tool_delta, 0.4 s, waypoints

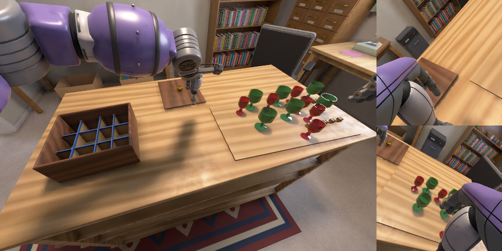R 341 166 169, 0 100 0, 0 0 100, 96, tips 15 -12 123, 21 106 124, 4 106 125, -13 107 122. L 26 314 434, 0 100 0, -17 0 -99, 32, tips 15 -15 125, 15 -79 126, 6 -44 74, -10 -41 66. Base. Head 0 48. Camera 457, 0 74 67, 100 0 0

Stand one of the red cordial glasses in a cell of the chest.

R499500501500500500500 L501500500500500500499t500500500i500500500m500500500r500500500 B511459501
